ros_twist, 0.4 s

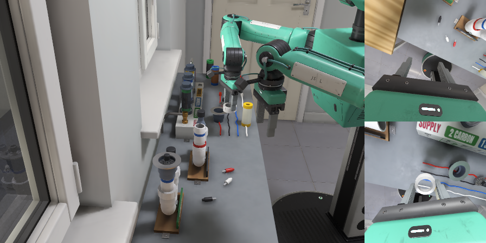R 480 -144 145, 0 0 -100, 17 -99 0, 53. L 521 322 310, -1 0 -100, 2 -100 0, 70. Base. Camera 909 1187 828, -15 -86 -48, -99 17 1

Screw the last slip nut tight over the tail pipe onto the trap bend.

right_twist: {linear: {x: 0.092, y: 0.128, z: 0.162}, angular: {x: -0.01, y: 0.00, z: 0.22}}
right_gripper: {position: 0.040}
left_twist: {linear: {x: 0.000, y: 0.000, z: 0.000}, angular: {x: 0.00, y: 0.00, z: 0.00}}
left_gripper: {position: 0.070}
cmd_vel: {linear: {x: 0.000, y: 0.000}, angular: {z: 0.000}}
